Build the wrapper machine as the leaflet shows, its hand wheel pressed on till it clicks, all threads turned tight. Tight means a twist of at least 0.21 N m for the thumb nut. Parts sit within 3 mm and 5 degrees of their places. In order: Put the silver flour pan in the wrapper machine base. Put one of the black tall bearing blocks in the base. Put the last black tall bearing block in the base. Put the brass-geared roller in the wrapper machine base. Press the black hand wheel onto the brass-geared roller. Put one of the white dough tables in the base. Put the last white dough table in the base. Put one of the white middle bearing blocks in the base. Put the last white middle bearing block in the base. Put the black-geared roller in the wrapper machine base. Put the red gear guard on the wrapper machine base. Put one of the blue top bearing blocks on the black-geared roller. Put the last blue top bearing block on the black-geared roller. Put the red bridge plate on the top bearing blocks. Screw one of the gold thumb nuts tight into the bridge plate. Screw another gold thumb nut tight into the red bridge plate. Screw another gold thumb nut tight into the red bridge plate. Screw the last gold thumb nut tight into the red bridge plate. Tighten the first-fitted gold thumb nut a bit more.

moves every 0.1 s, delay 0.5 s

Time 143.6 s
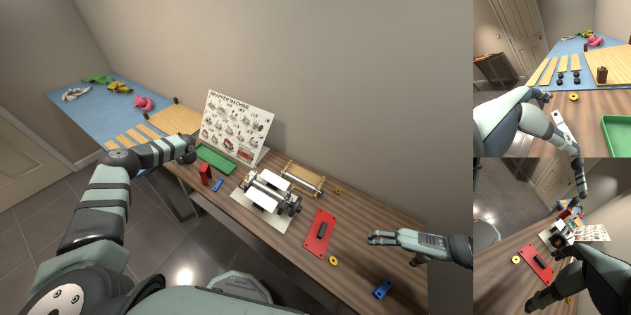C549 R605624271499600500419500559080t513491604i520588605m505589605r492534555e621581199 L429652387503582557600501493081t513511603i520411604m505410605r492466555e423580314

L500517499501499499500
L499519499
L499517499
L499512499
L499506499
hold
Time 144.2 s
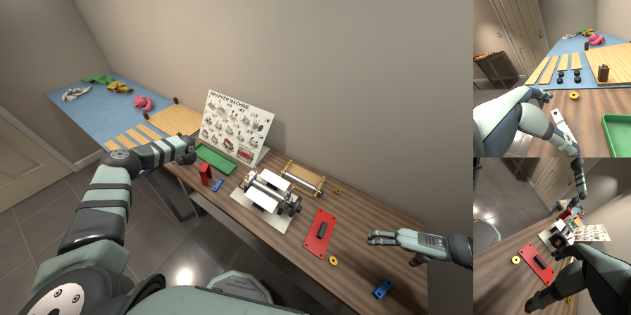C549 R605624271499600500419499559080t513491604i520588605m505589605r492534555e621581199 L429654387504582557600500494081t513511603i520411604m505410605r492466555e424581314

L499500499
L499500499
hold
Lt500497501i500505501m500502500
Lt500493502i500508501m500505500
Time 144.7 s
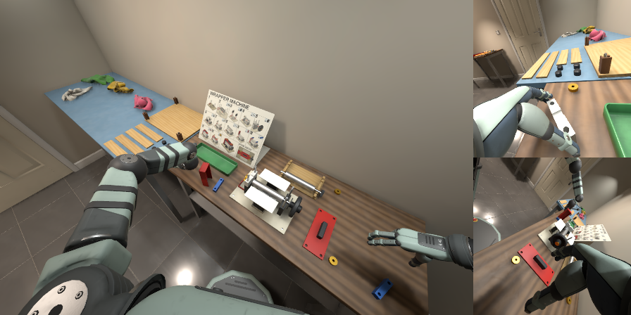C549 R605624271499600500419500559080t513491604i520588605m505589605r492534555e621581199 L429662387504582558600499494081t513511603i520411604m505410605r492466555e426585314

Li500507501
Lt500496501i500505500m500505500
Lt500502500i500500501m500505500
Lm500505500
Lt500495501i500505500m500502500
Lt500480503i499512501m500507500r500500498
Lt501466502i499517500m500513499
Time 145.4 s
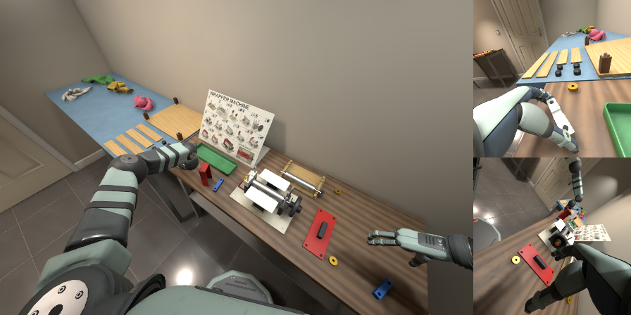C549 R605624271499600500419499559080t513491604i520588605m505589605r492534555e621581199 L429662387504582558600499494078t513507604i520417605m505415605r492466555e426585314

Lt501464501i499518501m500516499r500500497
Lt501464499i499521499m500519498
L499498499t501465499i499522500r500500498
L499496499r500500498
L499489499t502466499r500500498
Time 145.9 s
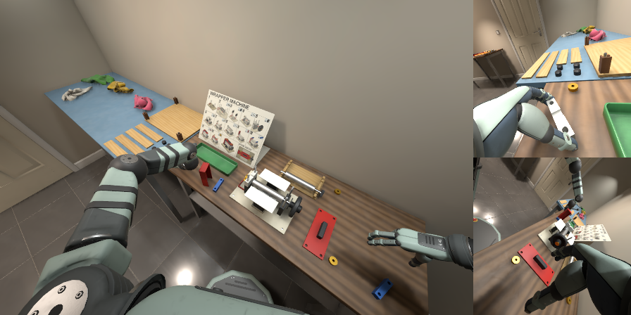C549 R605624271499600500419500559080t513491604i520588605m505589605r492534555e621581199 L429662387504582558600499495073t513505605i520419606m505419605r492466555e426585314

L500481499
L500469499m499519498r500500498
L499459499
L499452499
L501452498500501500500r500499498e497468499
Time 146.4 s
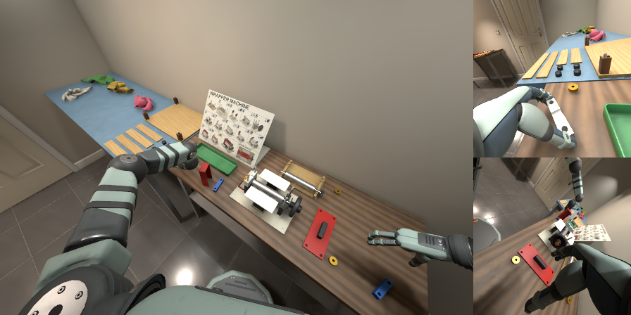C549 R605624271499600500419500559080t513491604i520588605m505589605r492534555e621581199 L429662387504582558600499494070t512502605i520419605m506419605r492466551e425585314

L508456495500504500500e499464498
L516463490500509500500e497465496
L528475483500515500500e497466494
L539486477500521500500r500499500e501467494
L547491474500525500500e505465493
